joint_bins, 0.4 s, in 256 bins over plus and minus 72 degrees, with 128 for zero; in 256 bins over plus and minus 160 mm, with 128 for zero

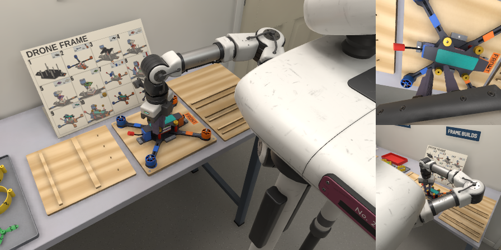R joints 42 100 -84 125 -78 89 57, 597 146 76, 0 0 -100, 46 -89 0, 24. Torso joints 601. Base. Camera -48 486 800, 58 -41 -70, -56 -83 2

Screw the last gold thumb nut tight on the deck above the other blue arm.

127 121 131 128 124 135 39 56 127 128 128 128
